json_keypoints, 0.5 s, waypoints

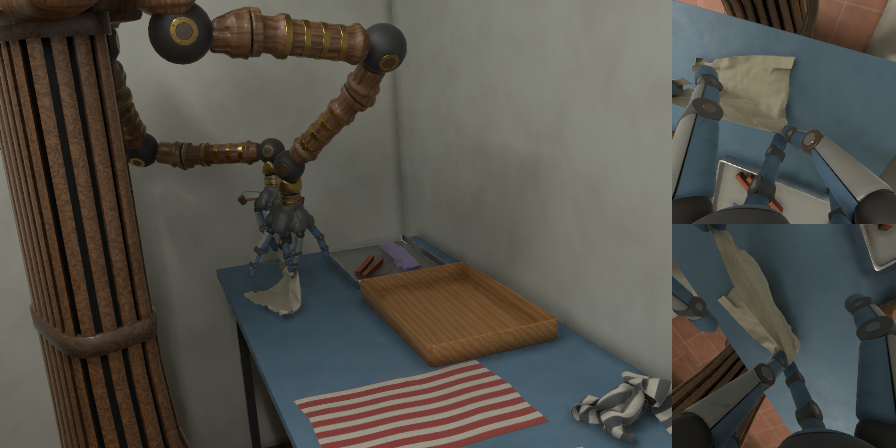R 428 -32 134, 1 17 -99, -12 -98 -17, 0, tips 0 -5 181, 116 0 177, -3 12 184, -116 0 177. L 514 151 132, -14 -14 -98, -63 78 -2, 0, tips 0 9 182, 123 0 175, 0 -7 183, -116 0 177. Base. Camera -579 -1548 725, 59 76 -26, 77 -63 -8
{"right": {"points": [427.0, -52.5, 252.1, 429.4, -22.2, 135.5, 427.0, -41.8, 132.1], "thumb": [0.0, -4.8, 181.4], "index": [116.0, 0.0, 176.5], "middle": [-2.9, 11.7, 184.0], "ring": [-116.0, 0.0, 176.5]}, "left": {"points": [529.8, 167.7, 249.4, 507.2, 158.6, 131.5, 519.8, 143.0, 132.0], "thumb": [0.0, 9.3, 182.0], "index": [122.6, 0.1, 175.0], "middle": [-0.4, -7.1, 182.6], "ring": [-115.8, 0.2, 176.6]}, "base": [0.0, 0.0, 0.000]}

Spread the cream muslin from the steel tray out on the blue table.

{"right": {"points": [456.7, -53.1, 226.7, 463.0, -29.7, 108.8, 459.4, -49.2, 106.4], "thumb": [0.0, 16.8, 169.0], "index": [116.0, 0.0, 176.4], "middle": [0.2, -22.3, 163.0], "ring": [-115.7, 0.0, 176.7]}, "left": {"points": [556.0, 156.2, 224.6, 537.5, 151.1, 105.7, 550.5, 135.2, 106.1], "thumb": [0.0, -14.6, 167.4], "index": [129.6, 0.1, 170.4], "middle": [0.0, 24.4, 163.3], "ring": [-116.2, 0.2, 176.3]}, "base": [0.0, 0.2, 0.000]}
